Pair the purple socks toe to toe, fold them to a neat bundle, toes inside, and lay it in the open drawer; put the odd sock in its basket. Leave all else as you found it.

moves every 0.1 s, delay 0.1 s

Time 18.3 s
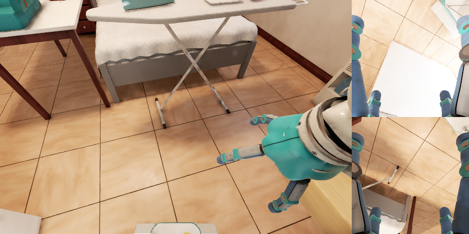C551 R540561282500597524400500500126t500427623i572500623m500572623r428500623e569541207 L414490321500600499600500501126t500573623i573500623m500427623r427500623e368455265 E500551

B564516475
B560515475
B558514475
B554513475
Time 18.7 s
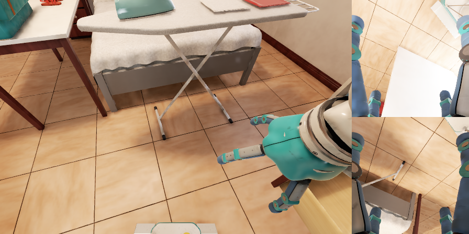C551 R540561282500597524400500500126t500427623i572500623m500572623r428500623e569541208 L414490321500600499600500501126t500573623i573500623m500427623r427500623e368455266 E500551

B549512474
B545511474
B540510474
B535509474
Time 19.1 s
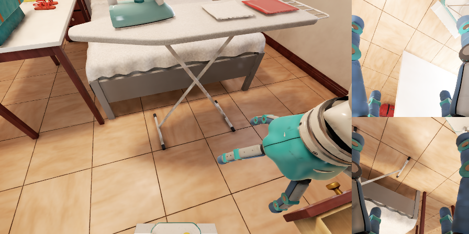C551 R540561282500597524400500500126t500427623i572500623m500572623r428500623e569541208 L414490321500600499600500501126t500573623i573500623m500427623r427500623e368455267 E500551

B529509474
B524508474
B518508474
B512508474
